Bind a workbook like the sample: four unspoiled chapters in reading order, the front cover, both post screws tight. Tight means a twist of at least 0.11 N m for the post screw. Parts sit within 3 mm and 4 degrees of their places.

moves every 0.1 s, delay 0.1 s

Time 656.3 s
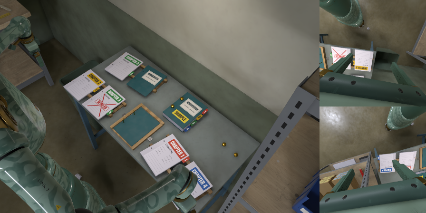C554 R520740324500600501436500577110e458669288 L343757516499600499436500576110e307707453

hold
B500497502
B499489506
B497479511
B496471515
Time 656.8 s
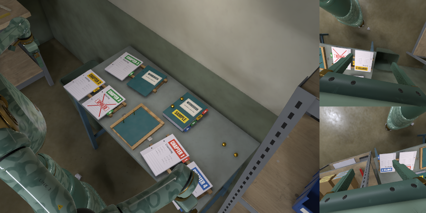C554 R521739324501600501435500576110e460669287 L342758514500600499435500576110e308707451

B496467518
B496467518
B496472516
B497480511
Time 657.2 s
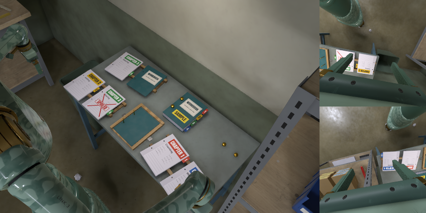C554 R531740319500600501432499573110e471669281 L344757501499600500431500573110e312707438

B499490505
hold
hold
hold
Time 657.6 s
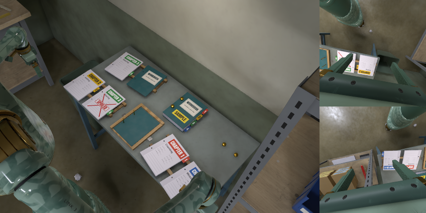C554 R535740319500600501430500572110e476669279 L344757497499600500430500571110e313707432

hold
hold
L509494506504504500464
L518487515509509500500
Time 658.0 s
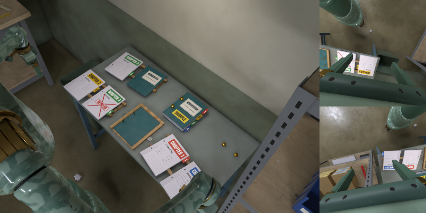C554 R535740319500600501430499572110e476669279 L344757497499600500430500572110e313707432

L529480524514514501500
L538475529518519501500
L545470532521522501500
L549466535523523500500
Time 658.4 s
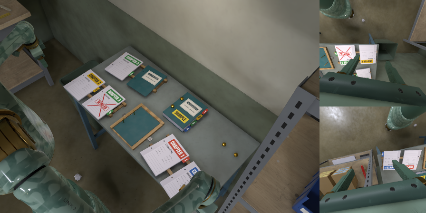C554 R535740319500600501430500572110e476669279 L357748508500598521448482584074e315705437

L551465536523524500500
R499499500 L551465537524525500500
L551464536524525500500
L552464535524525500500
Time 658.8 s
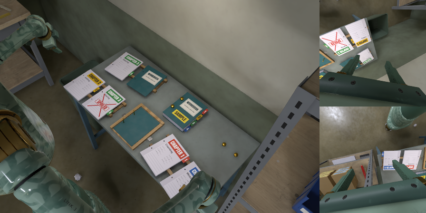C554 R535740319500600501430500572110e476669279 L379734523512586550479453586074e319702447

L553464534524524500500
L553463534524524500500
L553462533524525500500
L551464532523524500500
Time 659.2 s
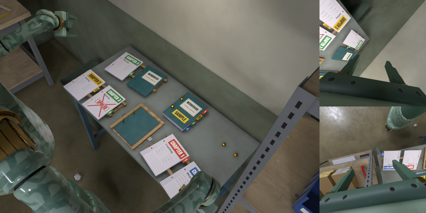C554 R535740319500600501430500572110e476669279 L401719538532566568507427567074e324695458

L545467528521522500500
L538472523518518500500
L529478517513514500500
L519485511509510499500
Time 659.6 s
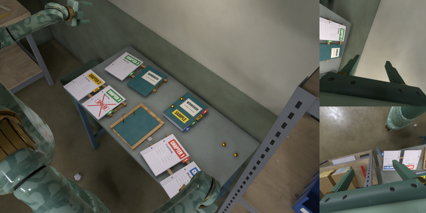C554 R535740319500600501430500572110e476669279 L419707549551547572524412540074e331687467

L509492505505505499500
hold
hold
hold
R498496504499496495460
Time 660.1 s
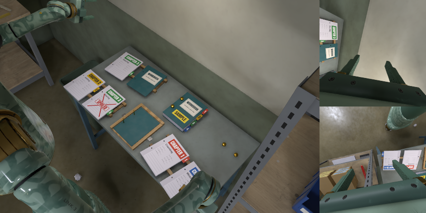C554 R535740319500600501430500572110e476669279 L423704551556542571526409533074e333685469

R496492509498492489460
R494488513498488483473
R491484517498484478500
R489481521497481475500e490485481
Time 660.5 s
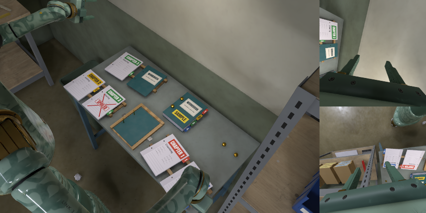C554 R533737322514599499424511564068e474665274 L423704551556542571526409533074e333685469

R489479525497479473500e488492484
R489478526497479472500
R488478526497479472500
R487478526496479472500
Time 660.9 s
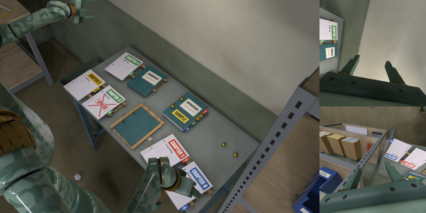C554 R528728332550586505420544540068e469661267 L422704551556542571526409533074e333685469

R487477526496479472500
R486476527497479471500
R485475527497479471500
R484476527497479471500
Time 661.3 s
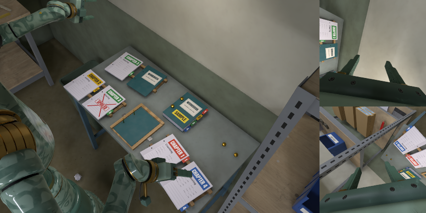C554 R523719343577561521436576514068e463666264 L422704551556542571526409533074e333685469

R484477526497480472500
R485479524497482475500
R486482521497484478500
R490487515498488483500
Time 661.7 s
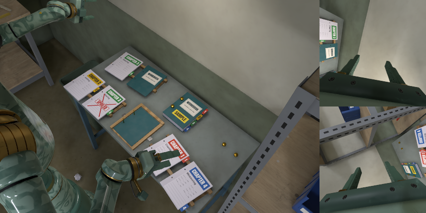C554 R516709354585530543468595497068e458669263 L422704551556542571526409533074e333685469

R494492510499492489500
R497496505499496494500
hold
hold
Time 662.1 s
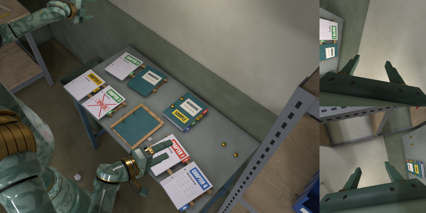C554 R512705359583516553486599492068e458670263 L423704551556542571526409533074e333685469

hold
R501501499 L500501500
R501504499e495508499 L500505500e500504501
R500510500e489519498 L500510500e499509502
R499516500e485527498 L499516500e498514502
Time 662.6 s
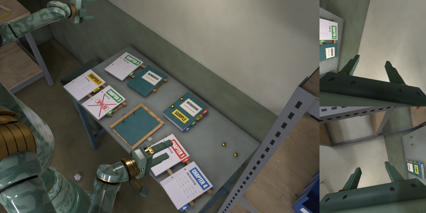C554 R512705359583516553487599492068e457671263 L423705551556542571526409533074e333685469

R499520500e484531499 L500520500e499517502
R500525499e482535500 L500525500e499520501
R500526499e483535500 L500526500e499521501
R500524500e486532501 L499524499e499521501
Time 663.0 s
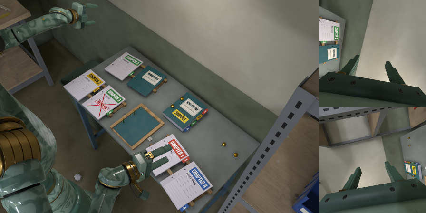C554 R512714359583516553487599492068e451684263 L423714551556542571526409533074e333692470

R500521500e490528500 L499520500e499520501
R500520500e492526500 L499520500e499520501
R499521499e491527500 L500521500e499520501
R499522500e490528501 L500522500e499521501
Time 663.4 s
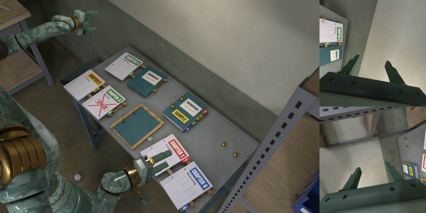C554 R512723359583515553487599492068e446697263 L423723551556542571526409533074e333701470

R500521500e492527501 L500520500e499520501
R500520500e492526501 L500521500e499520501
R500520500e492526501 L500520499e499520501
R499521500e492526501 L500521499e499520501
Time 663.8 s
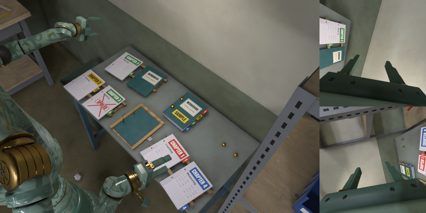C554 R512733359583515553487599492068e442708263 L423732551556542571526409533074e332709471

R500521500e492526502 L500521500e499520501
R500521499500500501500e491526502 L500521500e500520501
R500520500e492526502 L500520500e499520501
R499521500e492527502 L500520500e499521501
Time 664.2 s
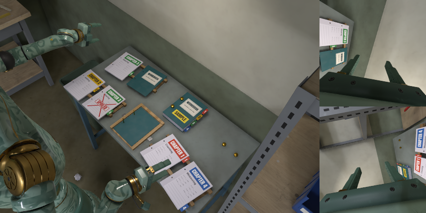C554 R512742359583516553487599492068e439719264 L423741551556542571526409533074e332718471

R500520500e492527502 L500520500e499521502
R500522499e491528503 L500521500e499521501
R500521499e490528504 L499521500e499521501
R500519500e490527503 L499518499e498519502
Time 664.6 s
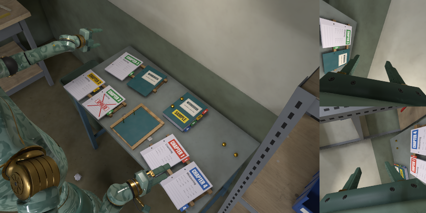C554 R512749359583516553487599492068e436731265 L423749551556542571526409533074e332727472

R499514500e493524502 L499514499e497517503
R499508500e492518502 L500508500e499511503
Re493510503
hold
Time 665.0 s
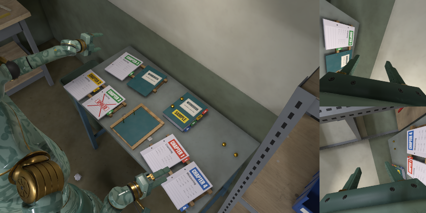C554 R512757359583516553487599492068e432740266 L422756551556542571526409533074e331734473

hold
hold
hold
R500501500
R500504499e496506502 L500504500e500503501
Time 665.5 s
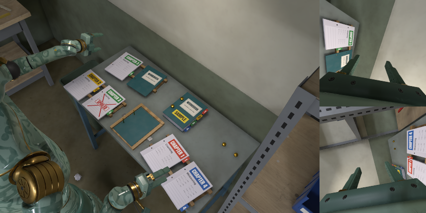C554 R512757359583516553487599492068e431741267 L423756551556542571526409533074e331733473

R500509499e493513503 L500509500e499507501
R500514500e493519504 L500515500e499514502
R500519501e493523504 L500519500e499519502
R500524500e492526505 L500524500e499522501
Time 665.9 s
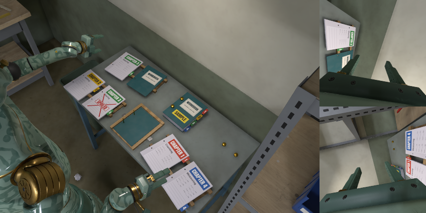C554 R512760359583516553487599492068e429746268 L423760551556542571526409533074e331736473

R500528499e490528506 L500528500e500523500
R500525500e492526505 L499526500e499523501
R499522500e496524503 L499522499e499522501
R500521500e497522502 L500520500e499521502
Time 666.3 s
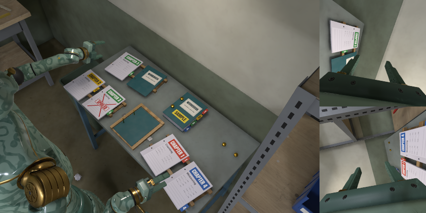C554 R512771359583516553487599492068e425757270 L423771551556542571526409533074e331746473

R500522499e496522502 L500522500e500522501
R500522500e496522503 L500522500e500522501
R499521500e497521502 L500521500e499521502
R500521500e497522502 L500521500e499521502
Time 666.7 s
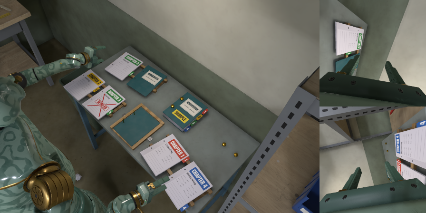C554 R512780359583516553487599492068e424766271 L423780551556542571526409533074e330755474

R500521500e497521502 L500521500e499522502
R500521500e497521503 L500521499e499522502
R500521500e496521503 L500521500e499522502
R500521500499500500500e496521503 L499522500499500501500e499522502
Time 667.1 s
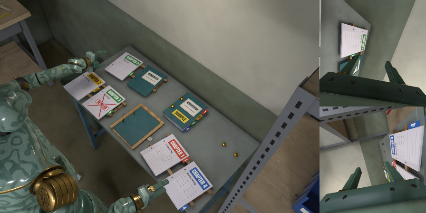C554 R512789359583516553487599492068e423775272 L423789551556542571526409533074e330764475

R500520500e497520502 L499520500e499521502
R499520500e497520502 L500519500e498521502
R499520499e497520502 L500519500e498521503
R500521499e496521503 L500521500e498522503
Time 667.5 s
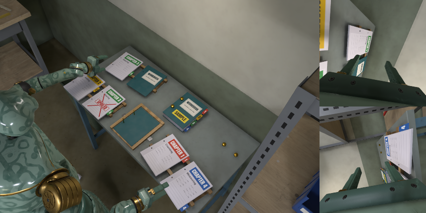C554 R512798359583516553487599491068e421784274 L422798551556543571527410534074e330773476

R500521500e496522504 L500521499e498522502
R500519500e496521503 L500519500e498521503
R500514500e498518501 L500514500501500499500e497519504
R500509500e499513500 L500508500e497513503
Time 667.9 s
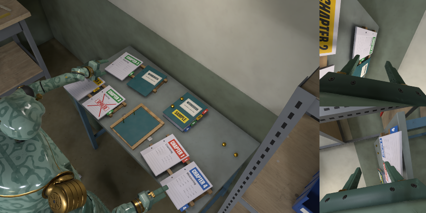C554 R512807359583516553487599491068e420793275 L423807551556543571527410534074e329782477

R500503500501500500500 Le498506501
hold
R499501499
hold
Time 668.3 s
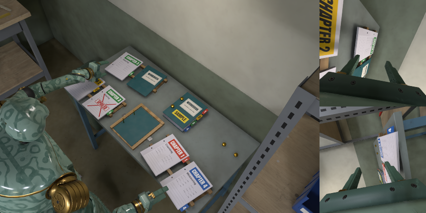C554 R512809359583515553487599492068e420796275 L423808551556542571526409533074e328786478

hold
R501512501 L503508504
R502523502 L506515508
R502526503499499500500 L510521511
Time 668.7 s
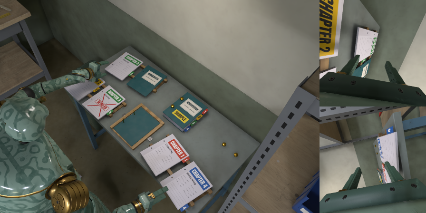C554 R512811359583516553487599492068e419797276 L423810552556542571526409533074e329786478

R501522502 L510522512
R500513501 L508519509
L505513506500501500500
L503507504
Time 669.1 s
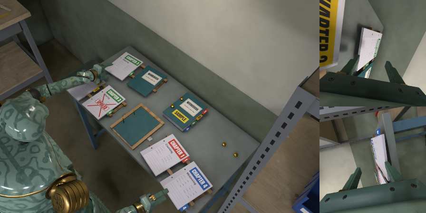C554 R513819360583516554487599491068e416801281 L427818556556542571526409533074e336788477

hold
hold
hold
hold
R504509501
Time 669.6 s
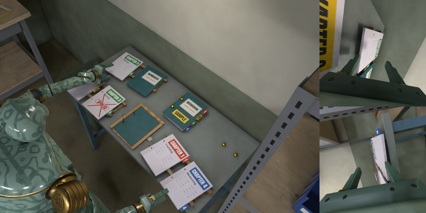C554 R513819360583516554487599491068e416801281 L428820557557542571526409533074e338788477

R507517503501501500500
R512514507
R515506510
R517502511
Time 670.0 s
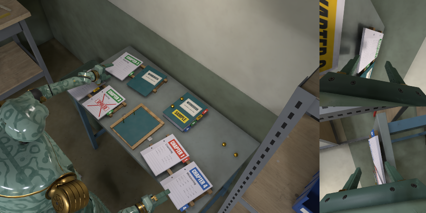C554 R516824362583515553487599492068e416804286 L428820557557542571526409533074e338788477

R516501509
R510500506
hold
hold
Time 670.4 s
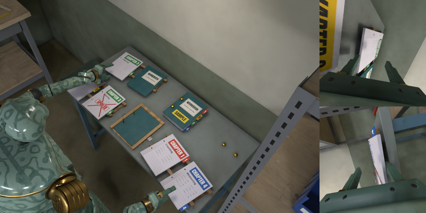C554 R522825366583515553487599492068e424807288 L428820558557542571527409533074e338788477

hold
hold
R500499499500500500460 L502509503
R500499499500500500460 L505517506500499500500
R500500500500500500460 L507515508
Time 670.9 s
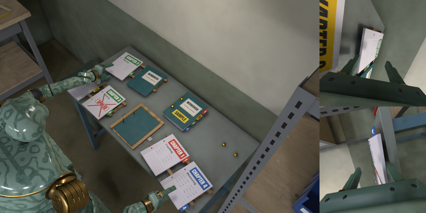C554 R522825366583516553487599492068e424806288 L428821558557542571527409533074e339788477

L506508508
L507504509
L508503510
R500499500500500500462 L508502509
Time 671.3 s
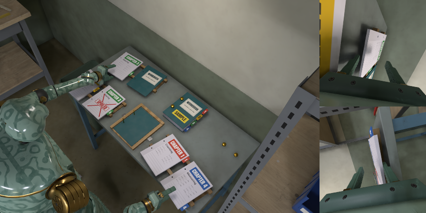C554 R522825366583516553487599492038e424807288 L431826562556542571526409533074e345788477

L506500508
L504494505503500498500
L502488502507500495500
L500485501508500493500
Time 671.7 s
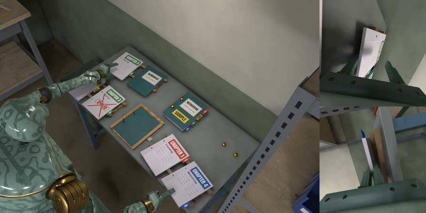C554 R522825366583515553487599492007e424807288 L434826565557541572525409532074e351787478

L500485501508500493500
L500490500
L500496500
hold
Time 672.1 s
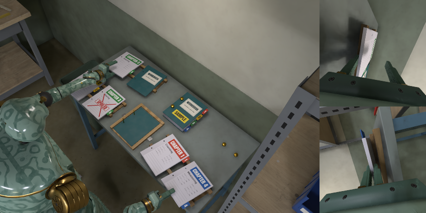C554 R522825366583515553487599492007e423807288 L434821565560529575518404523074e350791474

hold
hold
Re506496494
Re512493488
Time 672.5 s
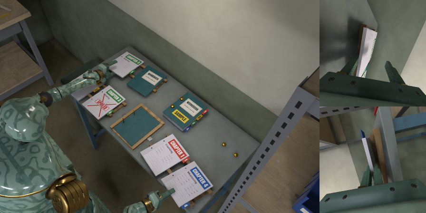C554 R522825366583515553487599492007e423807288 L434821566560529575518404522074e351791474

Re518490484
Re522487482
R500500500499499500500e527484480
R500495500499498499500e528482480 L500499499501500500460
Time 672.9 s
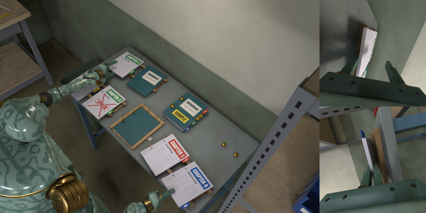C554 R522825366584515553487599493007e429804283 L434821566560529575518404522074e351791474

R499485502500496499500e524481481 L500499499501500500460
R495475508501494499500 L500499500500500500460
R488470520502492498500 L499499500500500500460
R481473531502492497500 L499500500500500500466
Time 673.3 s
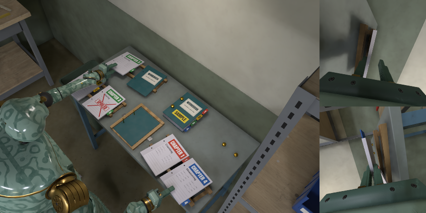C554 R521818368580515558488599491007e439796276 L434821565560528575518404522034e351792474

R475483539502494497500
R471492541501496498500
R468497541501497499500
R467499541e493523528
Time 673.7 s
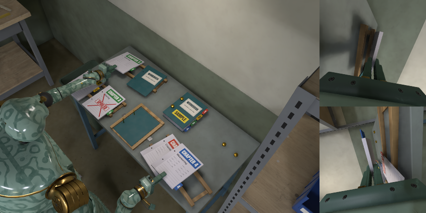C554 R510812384576512564491599492007e443799280 L434821566560528575518404522008e351792474

R467500541501498499500e491523531
R467499541
R468500540501498499500
R467500540501497499500
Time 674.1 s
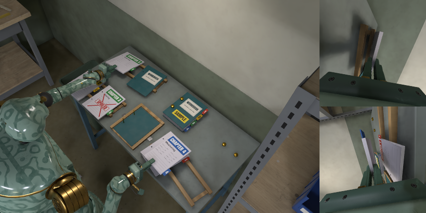C554 R496812401575511565492599492007e438809293 L434821566560528575518404522007e351792474

R467500540
R467500540
R468500541501498500500
R467500541501497499500e487508536
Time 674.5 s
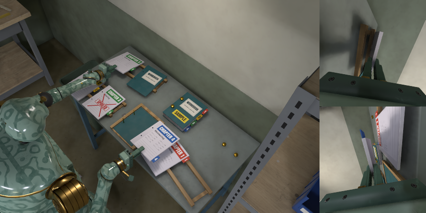C554 R483813418574510567493599493007e430816308 L434821566560528575518404522007e351792474

R467500540e487505535
R468500539
R469500538500498500500
R471500534
